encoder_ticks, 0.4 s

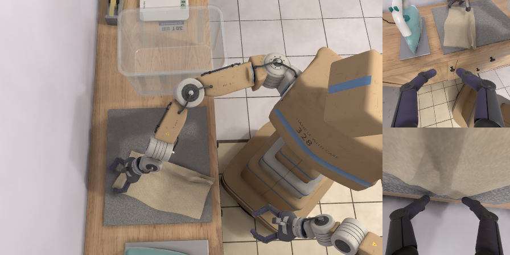R joints 99 35 -118 61 -49 -25 59, 644 -479 23, 59 -41 -70, 54 84 -3, 65, tips 0 -42 146, 0 40 147. L joints 120 24 -107 119 -38 -11 -141, 424 1 148, 38 -60 -71, -84 -54 0, 40, tips 0 28 146, 0 -28 147. Torso joints 388. Camera 623 -108 1328, -24 -22 -95, -68 73 0
3174,2446,703,2746,1496,1764,2715,65,0,-42,146,0,40,147,3413,2324,827,3407,1619,1925,448,40,0,28,146,0,-28,147,388

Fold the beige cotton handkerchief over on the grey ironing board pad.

3181,2447,705,2749,1481,1764,2716,65,0,-43,146,0,39,146,3413,2324,827,3407,1619,1925,448,40,0,28,146,0,-28,147,388
